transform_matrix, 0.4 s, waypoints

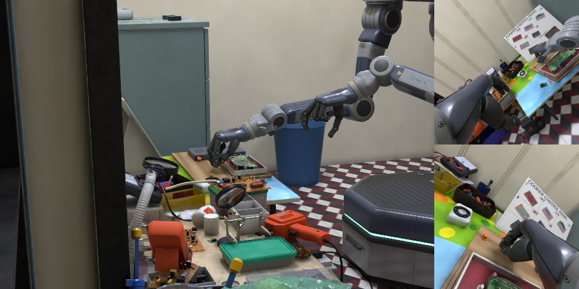R 669 -122 365, 45 0 -89, 89 0 45, 0, tips 14 44 123, 23 50 125, 7 52 125, -10 40 65, -21 39 59. L 430 132 508, 30 -7 -95, -93 20 -31, 57, tips 15 -10 124, 23 -83 125, 6 -83 125, -10 -41 66, -21 -39 59. Base. Camera 1129 1888 903, -22 -95 -23, -97 23 -2
right matrix: -0.001 0.891 0.454 0.669 1.000 0.000 0.003 -0.122 0.002 0.454 -0.891 0.365; gripper: 0.000; thumb: 0.014 0.044 0.123; index: 0.023 0.050 0.125; middle: 0.007 0.052 0.125; ring: -0.010 0.040 0.065; little: -0.021 0.039 0.059
left matrix: -0.210 -0.930 0.301 0.430 -0.978 0.198 -0.070 0.132 0.005 -0.309 -0.951 0.508; gripper: 0.057; thumb: 0.015 -0.010 0.124; index: 0.023 -0.083 0.125; middle: 0.006 -0.083 0.125; ring: -0.010 -0.041 0.066; little: -0.021 -0.039 0.059
base: 0.000 0.000 0.000

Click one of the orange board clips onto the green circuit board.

right matrix: -0.001 0.900 0.436 0.670 1.000 -0.002 0.005 -0.119 0.006 0.436 -0.900 0.366; thumb: 0.015 0.043 0.124; index: 0.024 0.052 0.126; ring: -0.010 0.040 0.062; little: -0.021 0.039 0.056
left matrix: -0.210 -0.930 0.301 0.430 -0.978 0.198 -0.069 0.132 0.005 -0.309 -0.951 0.508; thumb: 0.015 -0.011 0.124; index: 0.023 -0.082 0.125; ring: -0.010 -0.041 0.065
